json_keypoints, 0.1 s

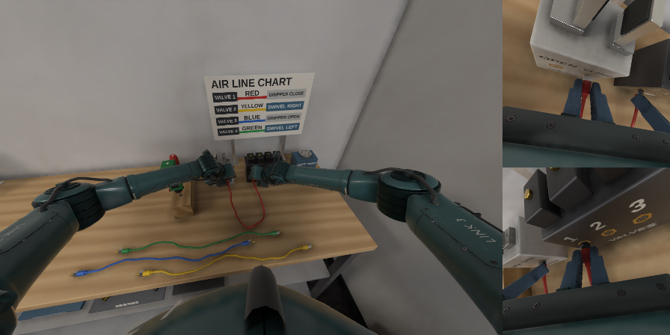R 641 23 56, 58 46 -67, 17 -87 -45, 13. L 619 135 58, 56 -13 -82, 20 -94 28, 14. Base. Camera 110 4 562, 76 4 -65, 5 -100 0
{"right": {"points": [571.9, -32.2, 136.4, 638.5, 37.7, 63.3, 644.2, 8.9, 48.4]}, "left": {"points": [551.0, 149.7, 156.3, 622.2, 118.6, 63.2, 615.4, 150.6, 53.6]}, "base": [0.0, 0.0, 0.000]}

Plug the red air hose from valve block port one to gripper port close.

{"right": {"points": [582.5, -30.1, 136.9, 651.3, 34.6, 62.3, 654.9, 17.2, 53.1]}, "left": {"points": [561.5, 153.5, 154.7, 633.6, 129.9, 61.1, 629.5, 148.7, 55.4]}, "base": [-0.1, -0.1, 0.000]}
